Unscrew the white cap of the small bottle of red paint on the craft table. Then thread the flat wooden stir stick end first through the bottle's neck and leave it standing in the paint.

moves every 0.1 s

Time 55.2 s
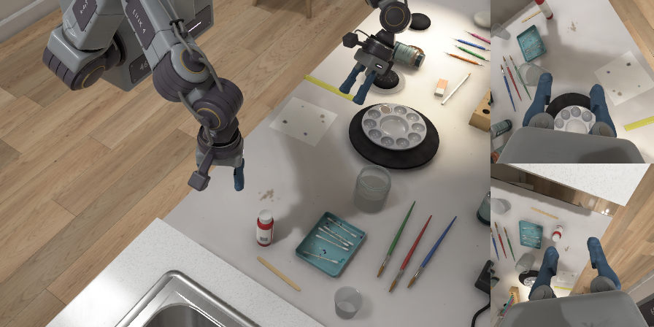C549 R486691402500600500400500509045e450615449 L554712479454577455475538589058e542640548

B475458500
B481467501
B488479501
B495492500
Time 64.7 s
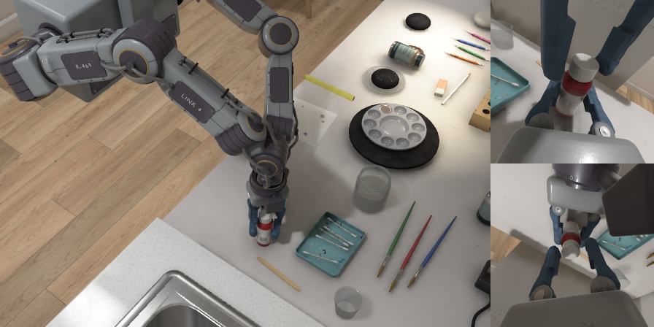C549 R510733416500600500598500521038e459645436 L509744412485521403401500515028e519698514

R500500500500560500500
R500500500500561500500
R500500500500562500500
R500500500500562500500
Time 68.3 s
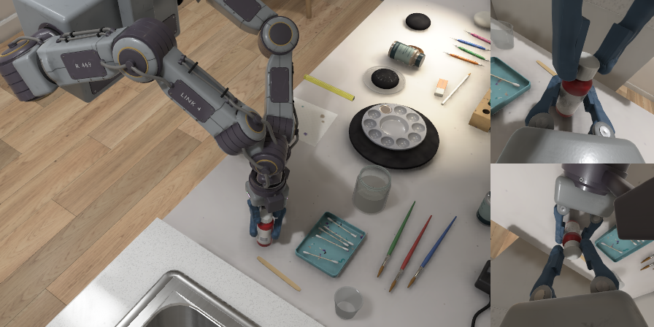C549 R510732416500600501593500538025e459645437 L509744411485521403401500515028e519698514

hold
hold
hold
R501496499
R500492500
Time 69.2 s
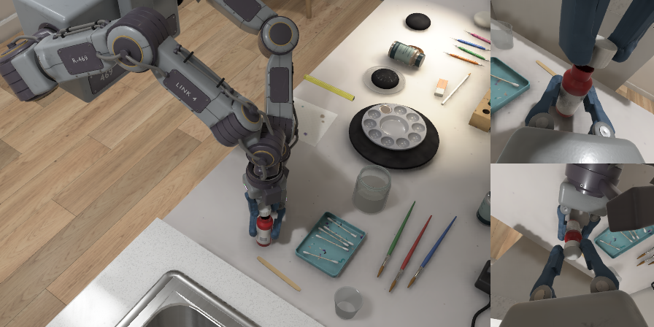C549 R508728417501600500594499533025e457640438 L509744412485521403401500515028e519698515

R479497517500520500500e487478500 L502497502
R478500520500522500500e487481499 L503496503
R478504521500523501500e489485497 L505496505
R479508522500523501500e492490497 L508496507
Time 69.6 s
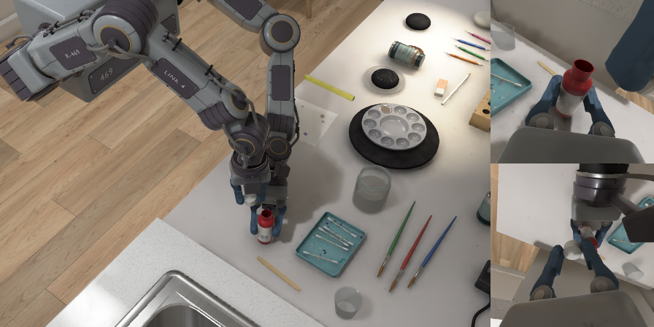C549 R501728424501600500600499509025e453633438 L510743412485521403401500515028e520697516

R481514522500523501500 L510497510
R484520523500522500500 L511499512
R485523523500522500500 L511500512
R485525523501522500500e504509495 L511500511
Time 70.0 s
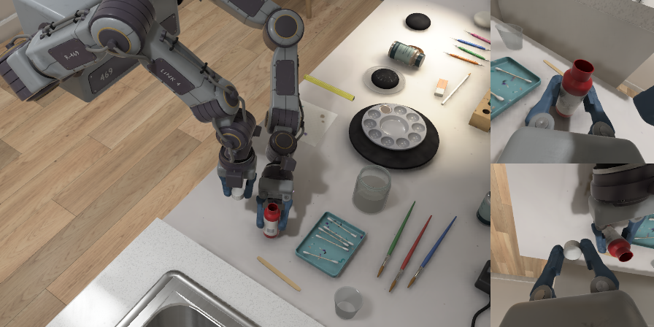C549 R495733431501600499598499483025e452633438 L513742416485521403401500515028e522696519

R485525523501523500500e505511491 L509501509
R486525522500523500500e506513491 L507502507
R489524518500523500500 L504504505
R491524513500522500500 L503505504
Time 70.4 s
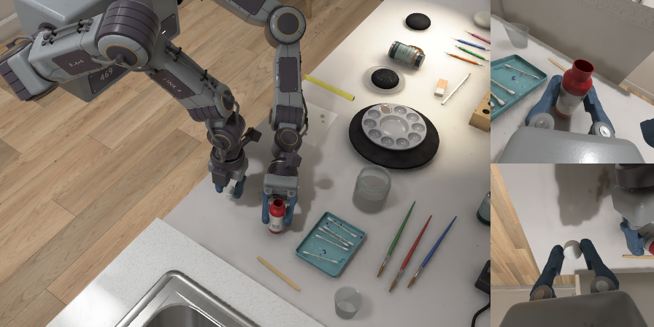C549 R491742438501600500590499457025e454637435 L516743419485521403401500515028e523696521

R495524508500522500500 L502504502
R497523504500520500500 L502503501
R499521501500516500500
R500518500500511500500
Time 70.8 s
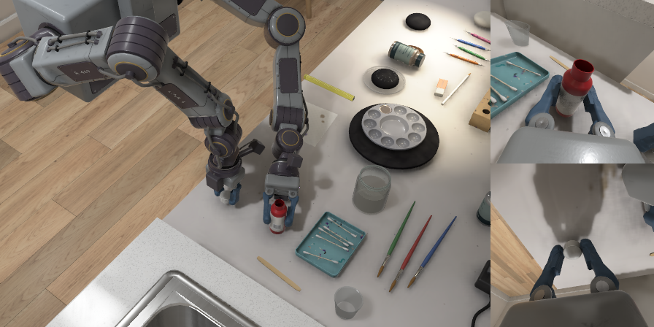C549 R489750440501600500578499437025e457643433 L517744419485521403401500515028e523697521

R500513500
R500508500
R500504500
hold
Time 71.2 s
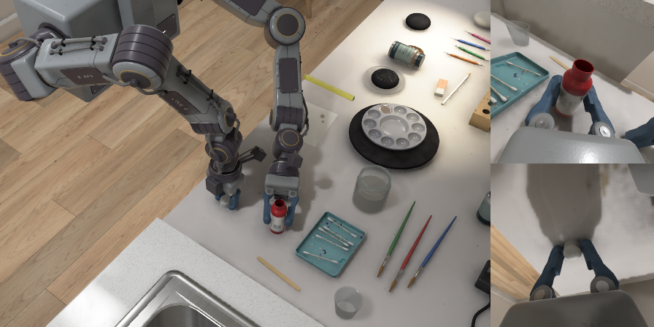C549 R489753440500600500574499433025e458646433 L517744419485521403401500515028e523697521

hold
R500501500500500500513
hold
hold
hold
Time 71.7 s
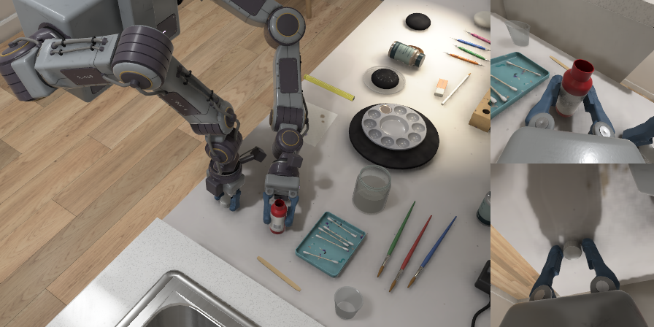C549 R489754440500600500574499433034e458646433 L517744419485521403401500515028e523697521

hold
hold
R500499500
R500495500
R500490499500501500500
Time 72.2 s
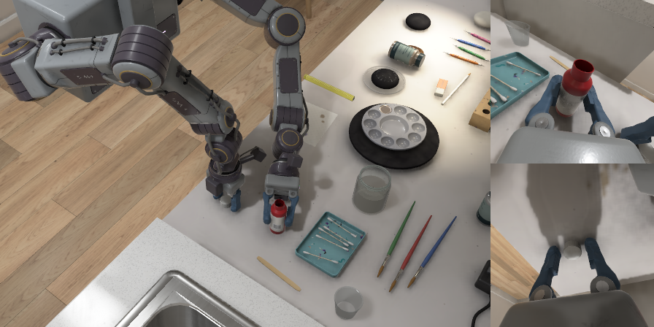C549 R489753440500600500574499433038e458646433 L517744419485521403401500515028e523697521

R502483495500503499500
R503478489500506498500
R506477478500511497500
R508478469501516496500
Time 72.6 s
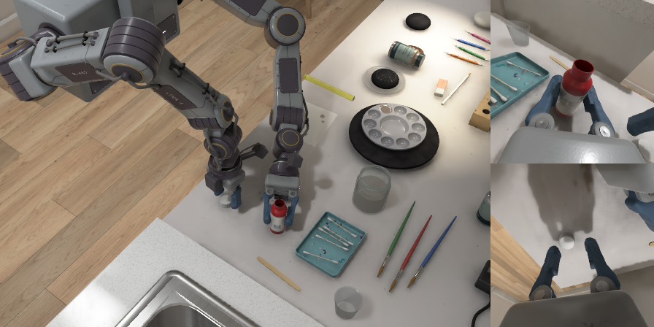C549 R490747437502600499570498428038e455641431 L517744419485521403401500515028e523697521

R510480461501519495500
R511481457501521494500
R512482455500522494500
R513484456500523494462
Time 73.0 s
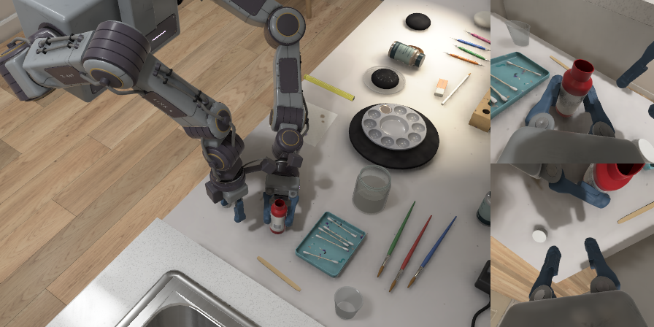C549 R494740423509600499551495414038e450638424 L517744419485521403401500515028e523696521

R515488460500523494500
R516493465500523494500
R519498471500523494500
R521502475500523493500
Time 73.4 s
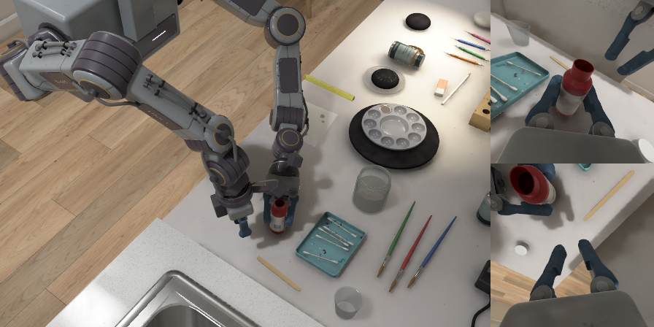C549 R499737411515599496526493404015e447640419 L517744419485521403401500515028e523696521

R523503477500523493500
R523504478500523493500
R523505478500523493500
R523505478500523493500
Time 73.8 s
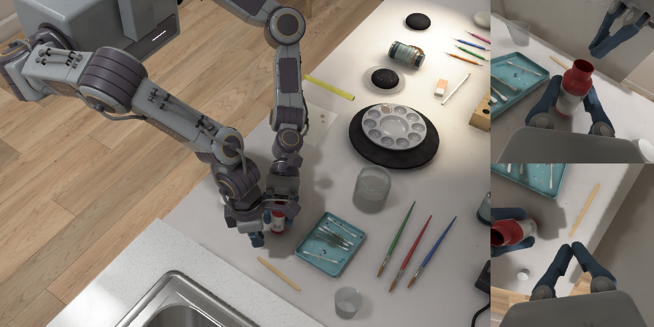C549 R507738403520598492498492400000e449645417 L517744419485521403401500515028e523696521

R523505478500523493500
R523505479500523494500
R523506479500523494500
R522507480500523493500
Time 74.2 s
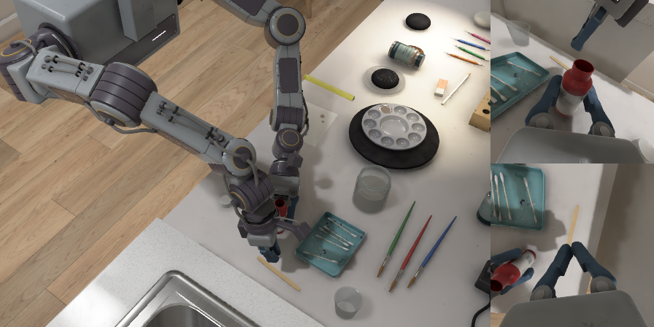C549 R515740395524596486471493404000e452653417 L517744419485521403401500515028e523696521

R521511483500522493500
R519514485500522493500
R518518487500522494500
R516520489500522494500
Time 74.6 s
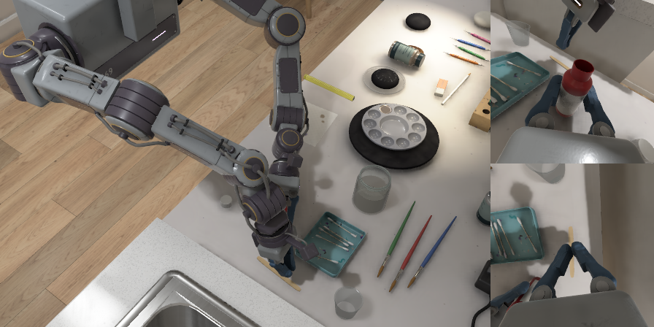C549 R521744390527594480447497415000e456663419 L517744419485521403401500515028e523696521

R513520492500518494500
R509519494499514495500
R506515497499508497500
R504511499
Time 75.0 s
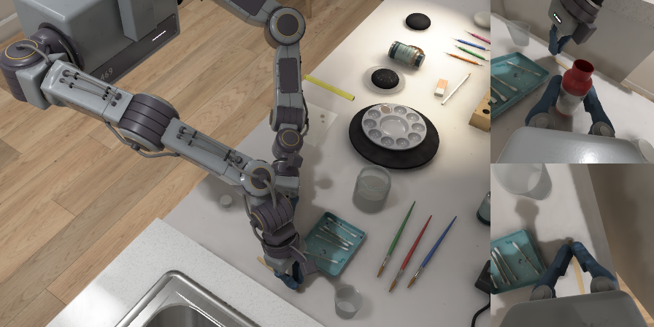C549 R524750387527593475432500426000e459674423 L517744419485521403401500515028e523697521

hold
hold
hold
R500501501
hold
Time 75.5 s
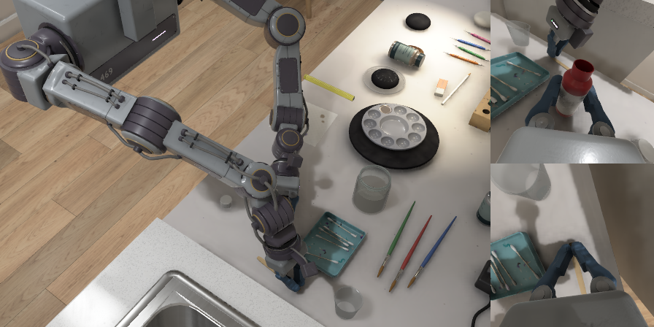C549 R525752387528593474432500427000e459676424 L517744419485521403401500515028e523696521

hold
hold
R498500502
R496499505
R495499507
